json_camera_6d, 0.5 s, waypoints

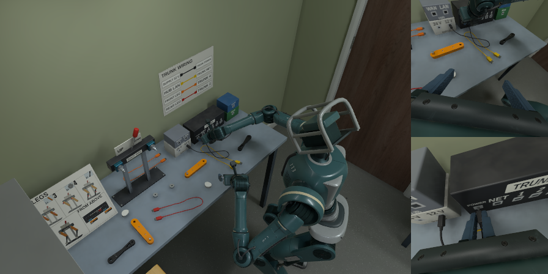R -25 10 1977, -50 15 85, 71 -50 50, 12. L 131 197 1650, -12 -7 99, 99 0 12, 110. Base. Camera 1443, -1 -71 -70
{"right": {"position": [-0.025, 0.010, 1.977], "rotation": [-0.501, -0.854, -0.137, 0.709, -0.497, 0.501], "gripper": 0.012}, "left": {"position": [0.131, 0.197, 1.650], "rotation": [0.003, -0.998, -0.070, 0.993, -0.005, 0.116], "gripper": 0.110}, "base": [0.000, 0.000, 0.000]}

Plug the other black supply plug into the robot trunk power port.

{"right": {"position": [-0.037, 0.000, 1.987], "rotation": [-0.501, -0.854, -0.139, 0.710, -0.497, 0.499], "gripper": 0.000}, "left": {"position": [0.131, 0.197, 1.650], "rotation": [0.003, -0.998, -0.070, 0.993, -0.005, 0.116], "gripper": 0.110}, "base": [0.000, 0.000, 0.000]}
